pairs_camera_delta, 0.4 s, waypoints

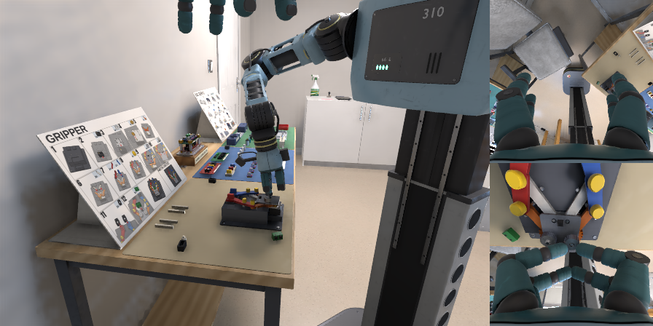R 90 85 776, 24 93 29, 12 -33 94, 9, tips 19 -12 109, 19 13 108, -19 6 108, -19 -6 108. L -17 -141 262, 0 94 33, -50 -29 82, 112, tips 19 66 131, 19 -66 131, -19 -66 131, -19 66 131. Base. Camera 401, 0 -94 -33

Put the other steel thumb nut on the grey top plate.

R: position x=-14 y=+6 z=-16 rotation rx=-0.7 ry=+56.9 rz=+20.1 grip=-9 thumb thumb_x=+0 thumb_y=+3 thumb_z=-2 index index_x=+0 index_y=-6 index_z=-4 middle middle_x=+0 middle_y=-4 middle_z=-3 ring ring_x=+0 ring_y=+4 ring_z=-3 | L: position x=+0 y=+1 z=-1 rotation rx=+0.0 ry=+0.0 rz=+0.1 | base forward=+0 left=+0 turn_left=+0.0
